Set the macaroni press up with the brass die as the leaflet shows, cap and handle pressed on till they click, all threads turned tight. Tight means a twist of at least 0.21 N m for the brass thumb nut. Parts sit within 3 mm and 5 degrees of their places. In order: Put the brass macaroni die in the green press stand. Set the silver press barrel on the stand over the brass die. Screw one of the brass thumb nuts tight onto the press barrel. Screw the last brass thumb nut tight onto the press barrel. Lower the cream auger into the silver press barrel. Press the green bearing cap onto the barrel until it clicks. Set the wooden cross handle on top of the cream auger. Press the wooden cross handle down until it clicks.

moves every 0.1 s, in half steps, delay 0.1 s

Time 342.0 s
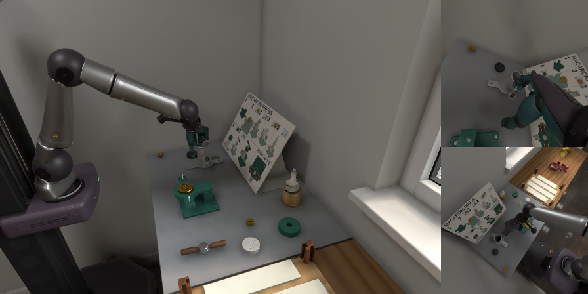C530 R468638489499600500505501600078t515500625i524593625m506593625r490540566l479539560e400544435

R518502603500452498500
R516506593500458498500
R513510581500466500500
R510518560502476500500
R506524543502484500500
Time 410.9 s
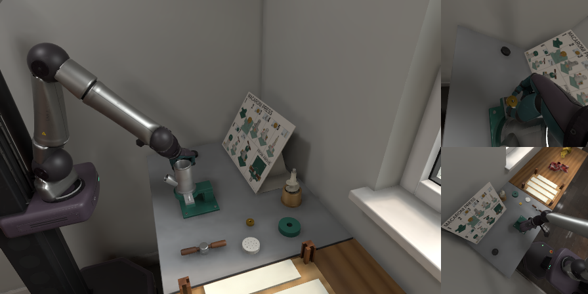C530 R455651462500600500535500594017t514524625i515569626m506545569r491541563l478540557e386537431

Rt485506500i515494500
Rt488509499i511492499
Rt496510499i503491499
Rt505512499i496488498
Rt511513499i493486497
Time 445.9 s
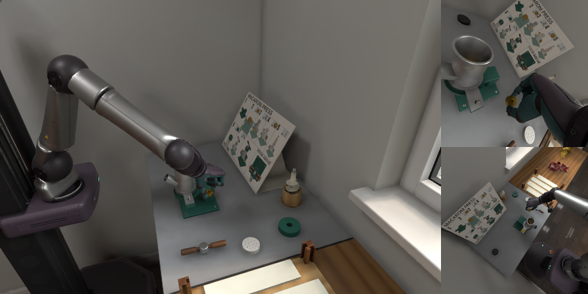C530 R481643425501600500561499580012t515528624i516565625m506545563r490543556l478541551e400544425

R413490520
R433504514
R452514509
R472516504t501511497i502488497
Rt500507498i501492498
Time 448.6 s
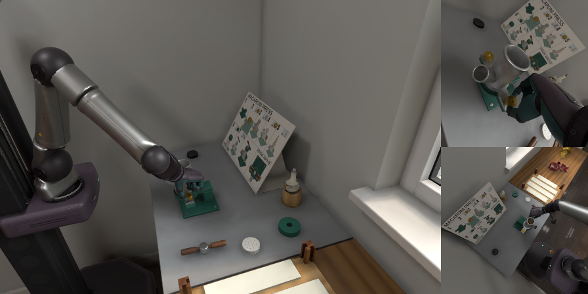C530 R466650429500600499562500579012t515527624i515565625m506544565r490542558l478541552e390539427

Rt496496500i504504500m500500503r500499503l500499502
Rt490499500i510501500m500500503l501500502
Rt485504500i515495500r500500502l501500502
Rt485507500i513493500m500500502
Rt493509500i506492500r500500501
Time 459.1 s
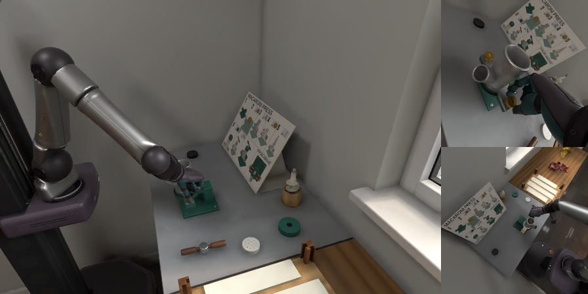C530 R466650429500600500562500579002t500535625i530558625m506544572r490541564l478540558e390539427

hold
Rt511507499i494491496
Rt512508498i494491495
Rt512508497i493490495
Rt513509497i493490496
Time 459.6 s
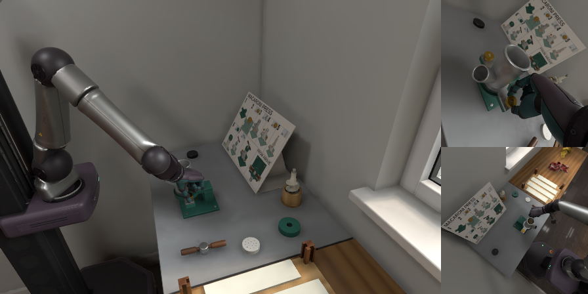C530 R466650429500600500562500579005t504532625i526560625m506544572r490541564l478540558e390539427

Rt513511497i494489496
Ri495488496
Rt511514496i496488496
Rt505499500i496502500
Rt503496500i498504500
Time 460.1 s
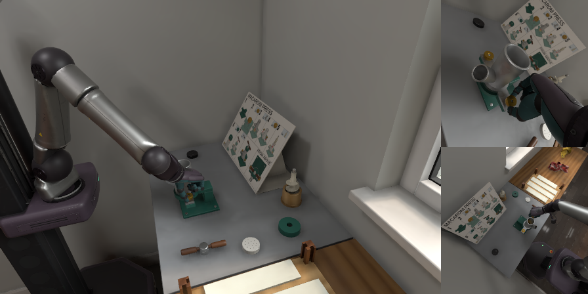C530 R466650428500600500562500579011t513528625i516564625m506544572r490541564l478540558e391539427

Rt502495500i500506500
Rt500496500i502504500
Rt493499500i507501500
Rt486503500i512496500
Rt484507500i514493500
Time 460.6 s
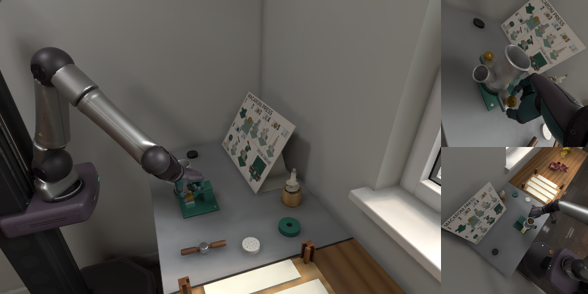C530 R466650429500600500562500579018t508524625i522568626m506544572r490541564l478540558e390539427

Rt490509499i510492499
Rt500511499i502491499
Rt508513499i494488497
Rt511513498i492486496
Rt511507500i493489497
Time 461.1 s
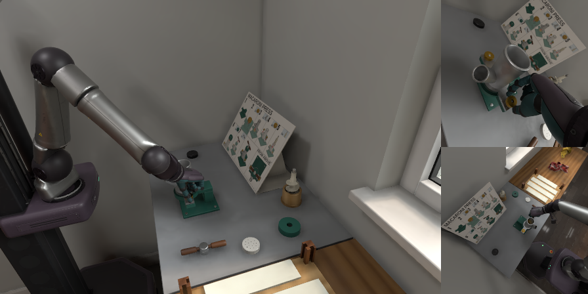C530 R466650429500600500562500579002t501534625i530559625m506544572r490541564l478540558e390539427

Rt511507499i494490496
Rt512507499i494490496
Rt512508498i493490496
Rt513509497i493490495
Rt513510496i493489495
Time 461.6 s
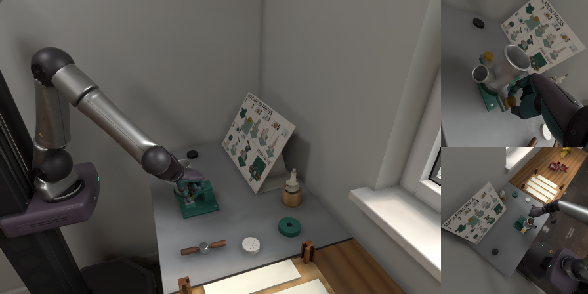C530 R466650429500600500562500579007t506531625i524562626m506544572r490541564l478540558e391539427

Rt513511496i495488495
Ri496487496
Rt510513496i498487496
Rt503497500i497502500
Rt502494500i499505500
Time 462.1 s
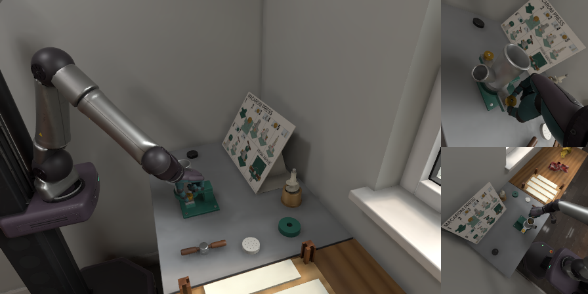C530 R466650428500600500562500579011t514528624i515564625m506544572r490541564l478540558e391539427

Rt500494500i500505500
Rt495497500i505503500
Rt488502500i511499500
Rt485506500i515494500
Rt487508500i513493500
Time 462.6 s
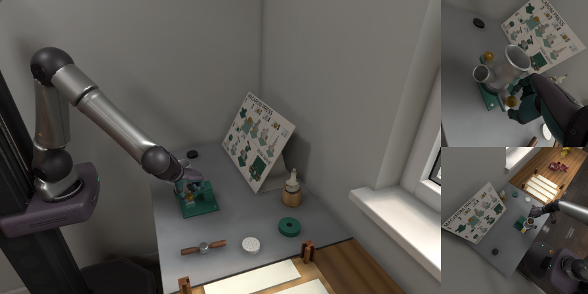C530 R466650429500600500562500579017t506524624i523568626m506544572r490541564l478540558e390539427

Rt496509500i505491499
Rt505512500i496488498
Rt511514499i492486496
Rt512508500i493489497
hold
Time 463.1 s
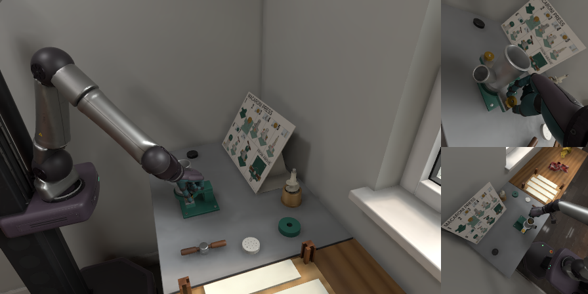C530 R466650429500600500562500579001t501535625i530558625m506544572r490541564l478540558e390539427

Rt512507499i494490496
Rt511508498i493490496
Rt511509497i492490495
Rt512510496i493489495
Rt512511496i494489495
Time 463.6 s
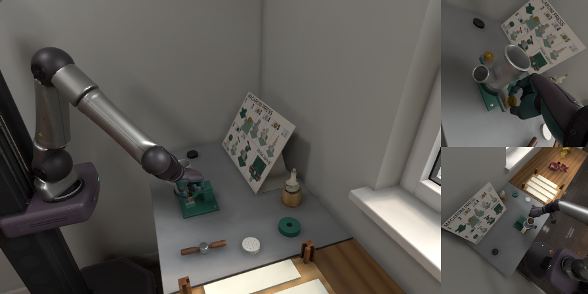C530 R466650429500600500562500579008t507530625i524562626m506544572r490541564l478540558e390539427

Ri495488496
Rt509513496
Rt503499500i496501500
Rt501496500i498504500
Rt500494500i499505500
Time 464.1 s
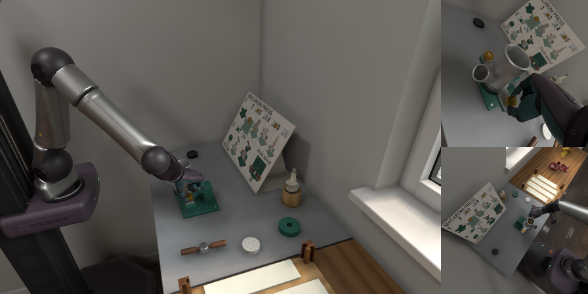C530 R466650429500600500562500579012t514527625i516565626m506544572r490541564l478540558e391539427

Rt498496500i503504500
Rt491499500i509501500
Rt486505500i514496500
Rt485508500i514493500
Rt492509499i508492499
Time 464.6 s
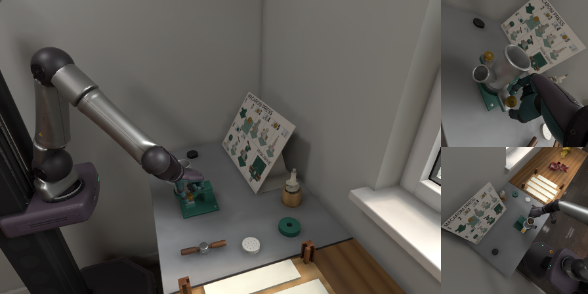C530 R466650429500600500562500579015t504525625i527567626m506544572r490541564l478540558e390539427

Rt501511499i499490498
Rt509513499i493487497
Rt511513498i492486496
Rt511507499i494490497
Rt511506499
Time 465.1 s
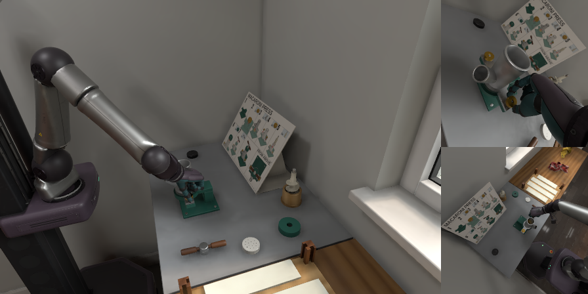C530 R466650429500600500562500579001t502535624i529558625m506544572r490541564l478540558e390539427

Rt512506499i494491496
Rt512508498i493491496
Rt513509497i493491495
Ri493490496
Rt512512496
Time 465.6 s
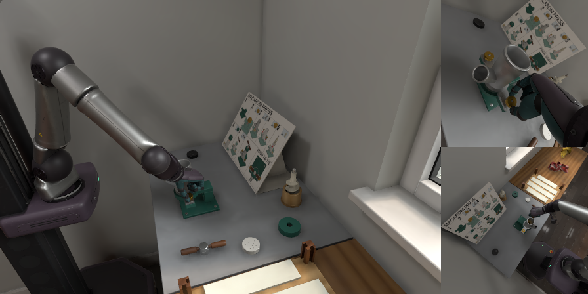C530 R466650429500600500562500579008t507530625i522562625m506544572r490541564l478540558e390539427

Ri496488496
Rt509514496
Rt503497500i497503500
Rt502495500i499506500
Rt500495500i501506500
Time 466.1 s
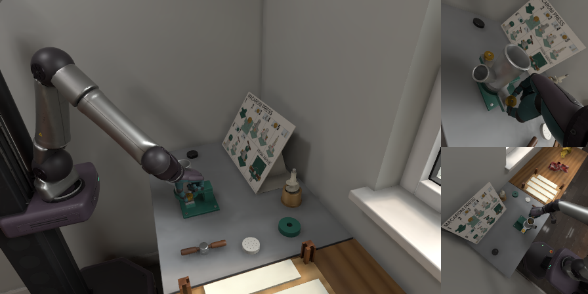C530 R466650428500600500562500579013t514526625i515565625m506544572r490541564l478540558e391539427

Rt493498500i506503500
Rt487502500i512498500
Rt484507500i514493500
Rt489508500i511492500
Rt498510499i503491499
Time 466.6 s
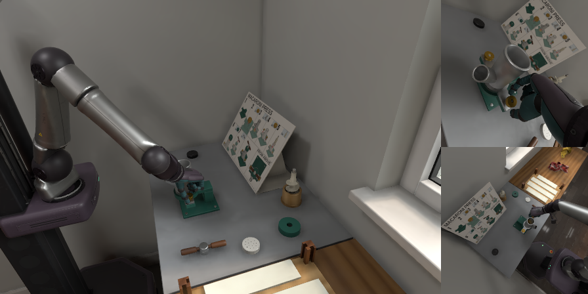C530 R466650429500600500562500579013t500527625i529565626m506544572r490541564l478540558e390539427

Rt507513499i496488498
Rt511514498i492486496
Rt511507500i493490497
Rt511507499
Rt511507499i494491496
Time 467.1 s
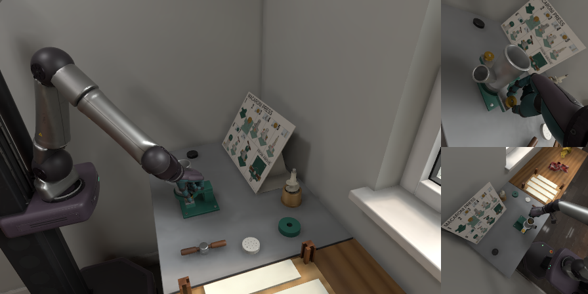C530 R466650429500600500562500579002t502534625i528559626m506544572r490541564l478540558e390539427

Rt512508498i494491496
Rt512509497i493490495
Rt513510497i494490496
Rt512511496i494489495
Rt511513496i495488496
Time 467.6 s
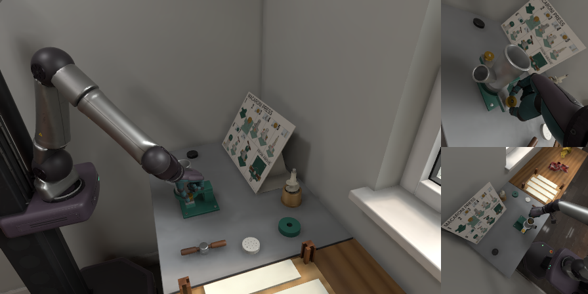C530 R466650429500600500562500579009t508529625i522562626m506544572r490541564l478540558e391539427

Rt510514496
Rt504499500i497502500
Rt502495500i499505500
Rt501495500i500505500
Rt497497500i504504500
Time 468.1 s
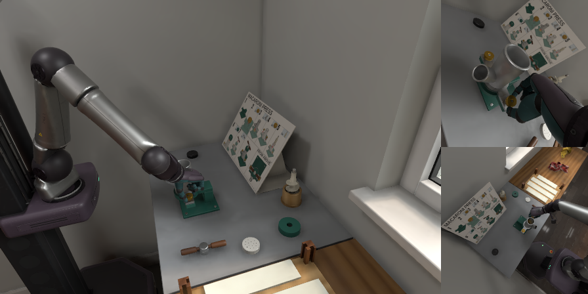C530 R466650428500600500562500579015t515525625i515567625m506544572r490541564l478540558e391539427

R498500500t489501500i510500500
Rt484505500i514495500
Rt485508500i513492500
Rt494509499i506491499
Rt504512499i498489498
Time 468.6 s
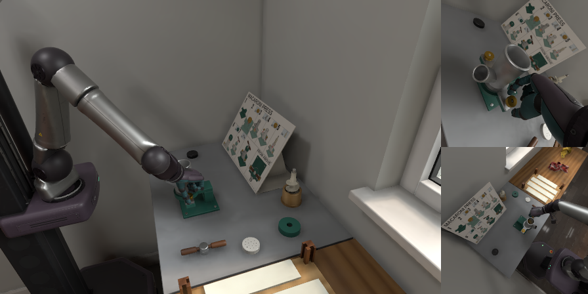C530 R466651429500600500562500579008t497530625i532562625m506544572r490541564l478540558e391539427

Rt511514499i493487497
Rt513508500i493489497
hold
Rt511507499i494490496
Rt511508498i493490496
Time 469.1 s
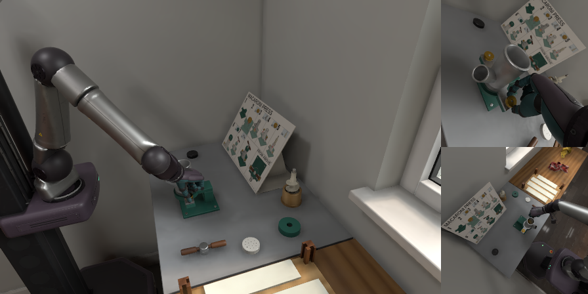C530 R466650429500600500562500579003t503533625i528560626m506544572r490541564l478540558e391539427

Rt512508497i493490495
Rt513509497i493489495
Rt512510496i494488495
Rt512511497i495488496
Rt511513496i497487496
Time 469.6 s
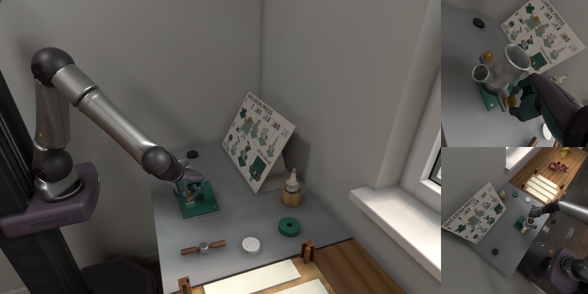C530 R466651429500600500562500579010t510529624i518564625m506544572r490541564l478540558e391539427

Rt505498500i497501500
Rt503496500i498503500
Rt502494500i499505500
Rt499496500i502504500
Rt493498500i508501500
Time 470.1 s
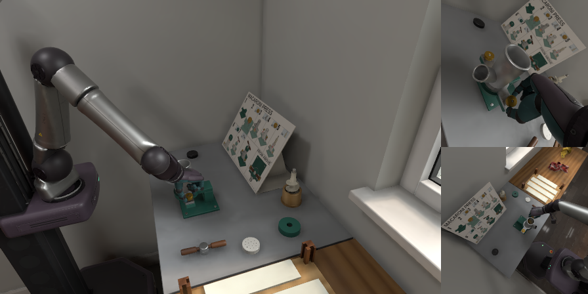C530 R466651429500600500562500579018t515524624i515569626m506544572r490541564l478540558e390539427

Rt486503500i513497500
Rt485507500i515493500
Rt490509500i509492500
Rt499511500i501490499
Rt508513499i494487497
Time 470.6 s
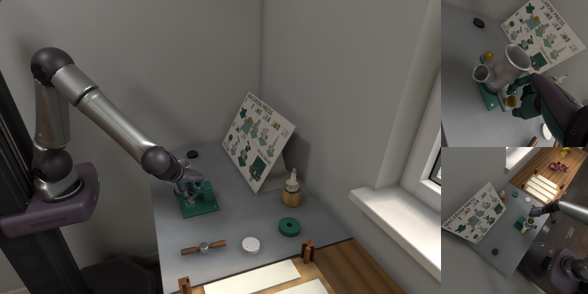C530 R466651429500600500562500579008t498530625i532562626m506544572r490541564l478540558e391539427

Rt511514498i492486495
Rt512507499i494489496
Ri494490496
Rt512507499i493490496
Rt511508498i492490496
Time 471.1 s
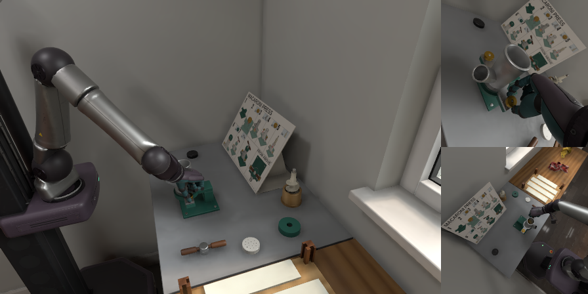C530 R466651429500600500562500579004t504533625i528560626m506544572r490541564l478540558e391539427

Rt512509497i493489495
Rt512510496i494488495
Rt511511496i494488495
Rt510513496
hold
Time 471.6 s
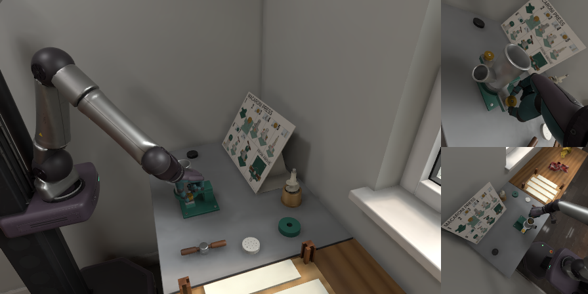C530 R466651429500600500562500579011t513528625i517564625m506544572r490541564l478540558e391539427

Rt502498500i498502500
Rt501494500i499505500
Rt500494500i500505500
Rt495497500i505503500
Rt488501500i511499500
